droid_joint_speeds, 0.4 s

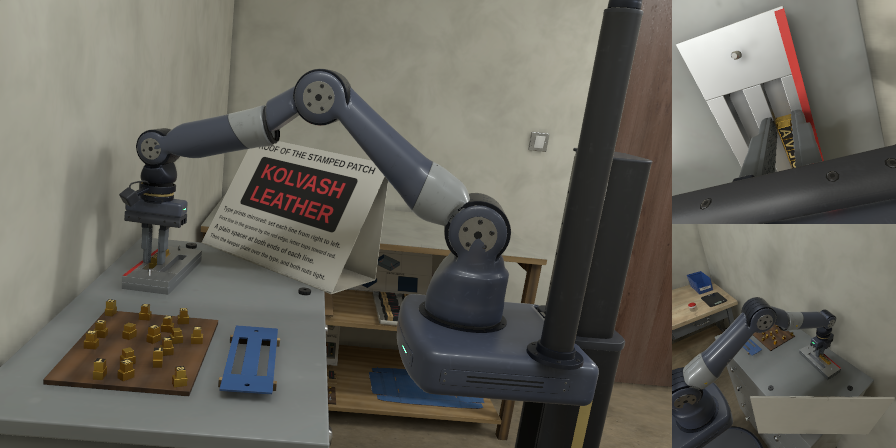R joints 11 61 46 1 72 -96, 680 -112 989, 1 1 -100, 100 -9 1, 18. Torso joints 587. Base. Camera 377 1059 1379, -5 -97 -23, -99 2 11

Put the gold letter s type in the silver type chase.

[-0.08, -0.15, 0.11, -0.01, 0.04, 0.40, 0.77, 0.000, 0.000, 0.000, 0.000]
